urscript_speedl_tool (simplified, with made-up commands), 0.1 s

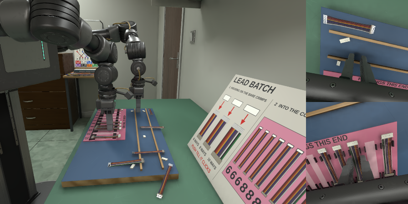R -166 302 671, 2 100 1, 13 0 -99, 17. L -68 294 868, 0 100 0, 13 0 -99, 15. Camera 339, 1 28 96, 100 -2 0

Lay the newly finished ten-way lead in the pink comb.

right: speedl(in_tool([-0.007, 0.007, -0.001, 0.02, 0.04, 0.01]), a=5)
right: rq_move(180)
left: speedl(in_tool([0.000, 0.000, 0.000, 0.00, 0.00, 0.00]), a=5)
left: rq_move(220)
